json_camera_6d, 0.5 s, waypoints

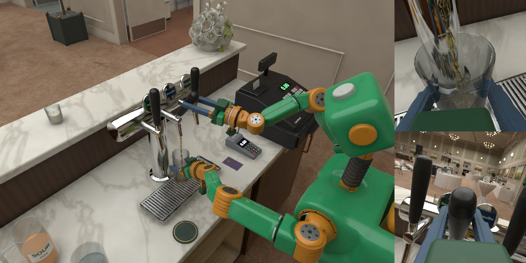R -27 -99 945, -88 -33 33, 47 -66 59, 32. L -72 133 1182, -51 -5 86, 81 -35 47, 63. Camera 959, 1 -79 -62
{"right": {"position": [-0.027, -0.099, 0.945], "rotation": [-0.020, -0.673, -0.740, 0.466, -0.661, 0.588], "gripper": 0.032}, "left": {"position": [-0.072, 0.133, 1.182], "rotation": [-0.278, -0.935, -0.220, 0.812, -0.351, 0.467], "gripper": 0.063}}

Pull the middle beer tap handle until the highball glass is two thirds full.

{"right": {"position": [-0.027, -0.097, 0.945], "rotation": [-0.026, -0.672, -0.740, 0.454, -0.668, 0.590], "gripper": 0.000}, "left": {"position": [-0.073, 0.133, 1.181], "rotation": [-0.278, -0.935, -0.220, 0.812, -0.351, 0.467], "gripper": 0.052}}
